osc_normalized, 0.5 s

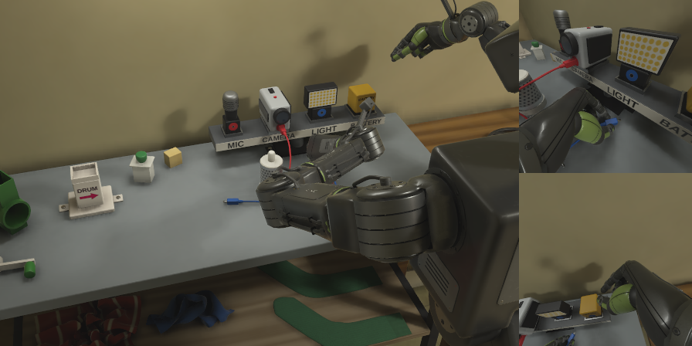R 699 -128 235, 18 70 -69, 92 -37 -13, 0, tips 15 36 125, 16 57 125, 6 44 74, -10 40 66, -22 39 60. L 644 61 15, 54 -32 -78, -54 -84 -3, 2, tips 15 -33 124, 16 -56 125, 6 -44 71, -10 -40 63, -21 -39 57. Base. Camera -517 569 926, 76 -22 -61, -28 -96 0

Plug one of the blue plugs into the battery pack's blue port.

[0.000, 0.003, 0.001, 0.000, 0.000, 0.000, 1.00, 0.000, 0.000, 0.000, 0.000, 0.000, 0.000, 0.000, 0.000, 0.000, 0.000, 0.000, 0.000, 0.000, 0.000, 0.000, -0.197, -0.172, 0.259, -0.035, -0.028, -0.060, 1.00, 0.000, 0.000, 0.000, 0.002, 0.006, 0.000, 0.000, -0.001, -0.029, 0.001, -0.006, -0.026, -0.003, -0.004, -0.017, 0.000, 0.000, 0.000]
